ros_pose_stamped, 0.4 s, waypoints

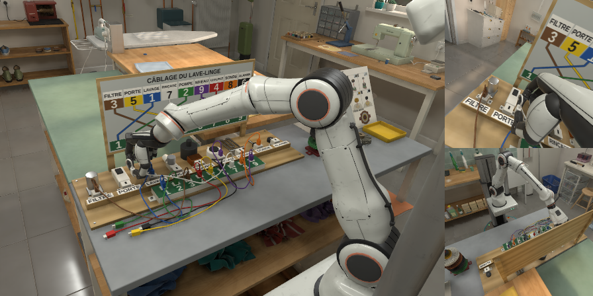R 714 300 84, 6 22 -97, 100 -2 5, 2, tips 23 50 155, 26 81 157, 9 65 88, -14 62 78, -32 60 71. Base. Camera -167 578 727, 70 -50 -51, -55 -83 6
pose: {position: {x: 0.7137, y: 0.3005, z: 0.0845}, orientation: {x: -0.706, y: -0.698, z: -0.099, w: 0.060}}
gripper: {position: 0.0016}
thumb: {thumb_x: 0.0227, thumb_y: 0.0498, thumb_z: 0.1548}
index: {index_x: 0.0260, index_y: 0.0809, index_z: 0.1575}
middle: {middle_x: 0.0092, middle_y: 0.0645, middle_z: 0.0878}
ring: {ring_x: -0.0143, ring_y: 0.0618, ring_z: 0.0778}
little: {little_x: -0.0317, little_y: 0.0602, little_z: 0.0708}
base: {forward: 0.0000, left: 0.0000, turn_left: 0.000}

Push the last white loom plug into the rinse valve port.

pose: {position: {x: 0.7088, y: 0.2904, z: 0.1120}, orientation: {x: -0.641, y: -0.766, z: -0.032, w: -0.026}}
gripper: {position: 0.0000}
thumb: {thumb_x: 0.0258, thumb_y: 0.0637, thumb_z: 0.1489}
index: {index_x: 0.0286, index_y: 0.0669, index_z: 0.1504}
middle: {middle_x: 0.0092, middle_y: 0.0645, middle_z: 0.0882}
ring: {ring_x: -0.0144, ring_y: 0.0618, ring_z: 0.0784}
little: {little_x: -0.0307, little_y: 0.0592, little_z: 0.0718}
base: {forward: -0.0001, left: 0.0001, turn_left: 0.000}
